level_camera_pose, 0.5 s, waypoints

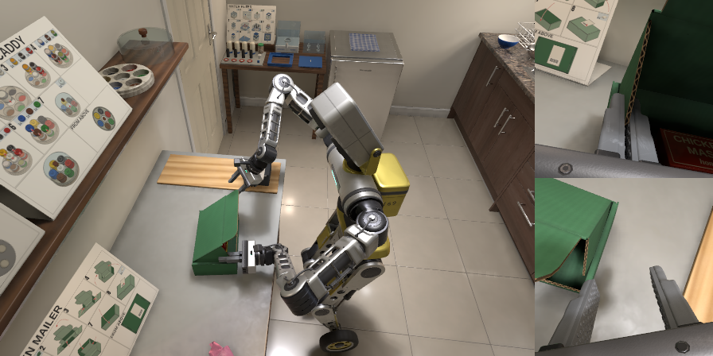R -132 971 924, -62 79 -4, -46 -32 83, 49. L -164 1055 648, -100 2 -4, -4 0 100, 2. Base. Camera 1156, 0 71 71, 100 0 0
R467743481438579496454468583049 L459764412400502496496500600002 B500500500

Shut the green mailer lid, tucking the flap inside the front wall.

R463735479461592495420469551049 L459764412400503496496499600000
